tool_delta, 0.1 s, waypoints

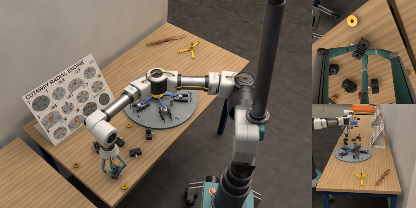R -204 1298 722, 0 100 0, -98 0 21, 17, tips 0 -27 199, 6 7 198, -6 7 198. Base. Camera 1346, 0 76 65, 100 1 0

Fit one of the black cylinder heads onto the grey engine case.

R466501457500500524486t500517496i496487496m502487496
